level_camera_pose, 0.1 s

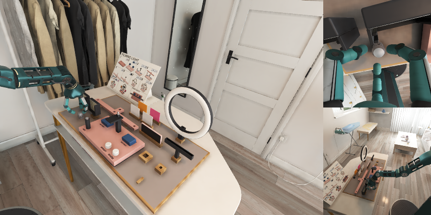R -398 531 791, 8 100 3, 10 2 -99, 44, tips 0 -31 152, 26 15 152, -26 15 152. Base. Camera 595, 6 51 86, 99 -11 0
R400633448508600503510502401044t500500500i500500500m500500500 B500500500

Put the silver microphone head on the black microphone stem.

R401637447509600503510502401043t500501500i499500500m501500500
